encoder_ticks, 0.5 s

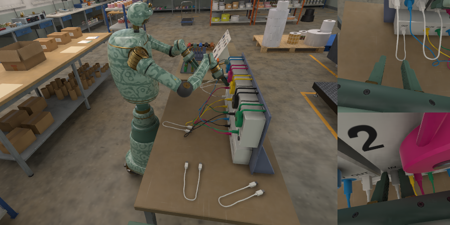R joints 60 30 -53 97 63 -113 97, 600 -209 1070, 61 -17 -77, -25 -97 2, 21. L joints 60 21 -62 125 72 -117 90, 446 9 1107, 59 -30 -74, -47 -88 -2, 32. Torso joints 410. Base. Camera 134 -1315 1674, 5 81 -58, 99 -9 -5
2732,2387,1443,3149,2761,766,3149,21,2732,2291,1345,3468,2871,719,3073,32,410,0,0,2048

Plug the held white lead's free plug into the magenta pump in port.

2733,2394,1455,3198,2799,699,3190,32,2773,2275,1324,3479,2968,589,3252,32,410,1,0,2048
